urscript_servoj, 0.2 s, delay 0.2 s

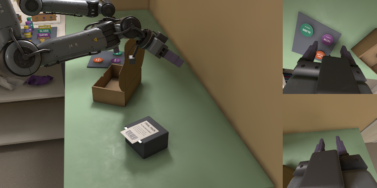R joints 10 23 -32 98 19 -52 16, 606 -223 1152, 80 -10 -59, 0 -99 17, 40. L joints 2 2 16 81 -16 -76 2, 455 349 966, 14 0 -99, 3 -100 1, 78. Torso joints 736. Camera 287 -1164 1637, 17 83 -54, 98 -20 1
servoj([0.1667, 0.4036, -0.5564, 1.7142, 0.3358, -0.9085, 0.2721]) # right
rq_move(147) # right
servoj([0.0341, 0.0405, 0.2839, 1.4215, -0.2849, -1.3202, 0.0273]) # left
rq_move(44) # left
set_torso([0.736])

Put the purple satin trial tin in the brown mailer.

servoj([0.1676, 0.4029, -0.5573, 1.7134, 0.3370, -0.9091, 0.2717]) # right
servoj([0.0430, 0.0521, 0.2919, 1.4088, -0.2758, -1.3213, 0.0328]) # left
